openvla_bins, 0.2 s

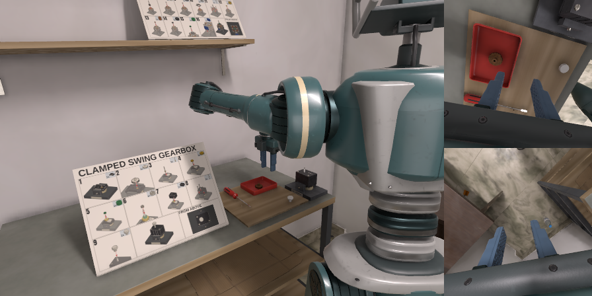R 637 23 964, 6 95 30, -100 4 5, 40. L 187 73 1077, 6 95 31, 55 23 -80, 42. Base. Camera 530, -6 -95 -30

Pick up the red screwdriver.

128 128 128 128 128 128 92 97 136 123 124 48 103 98 128 128 128
